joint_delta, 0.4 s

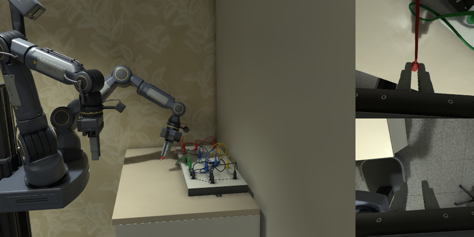R joints 58 -12 29 111 -12 70 -26, 290 -390 1065, 0 1 -100, -1 -100 -1, 25. L joints -2 55 0 69 -6 76 38, 522 146 884, -34 -21 -92, 51 -86 1, 11. Torso joints 514. Base. Camera 462 -1405 1371, 8 98 -20, 100 -9 -3

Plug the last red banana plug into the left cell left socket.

R500501500500500500500500 L426396482506424503488489
